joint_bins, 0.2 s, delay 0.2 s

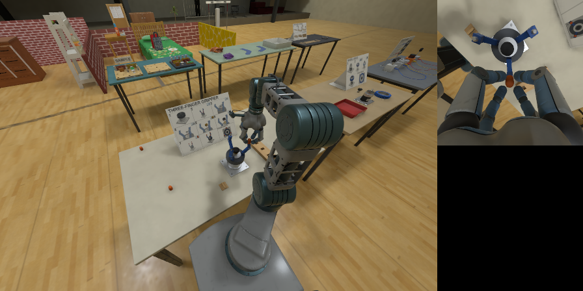R joints 54 -36 -7 114 0 74 57, 433 -221 218, 0 0 -100, 26 -96 0, 28, tips 0 -24 157, 23 0 158, 0 23 157, -23 0 157. Torso joints 530. Base. Head -24 47. Camera 14 131 722, 63 -28 -73, -40 -92 0

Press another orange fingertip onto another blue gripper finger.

125 128 114 128 121 130 137 50 128 128 128 128 128 128 128 128 128 128 128 128 128 128 128 128 128 128
